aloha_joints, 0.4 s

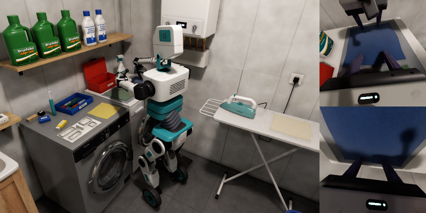R joints 92 13 -121 29 89 -79 96, 674 -374 22, 10 -48 -87, 98 21 0, 76. L joints 79 -10 -97 25 137 -46 114, 636 -187 23, 16 -76 -63, -98 -21 0, 76. Torso joints 328. Base. Camera -893 1094 939, 58 -64 -51, -73 -68 3
[1.387, -0.182, -1.695, 0.433, 2.383, -0.809, 1.998, 0.59, 1.606, 0.227, -2.120, 0.498, 1.552, -1.378, 1.677, 0.59, 0.328, 0.000, 0.000, 0.000]

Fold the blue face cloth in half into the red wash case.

[1.375, -0.208, -1.691, 0.385, 2.383, -0.824, 1.978, 0.59, 1.587, 0.213, -2.115, 0.460, 1.554, -1.373, 1.660, 0.59, 0.327, 0.000, 0.000, 0.000]
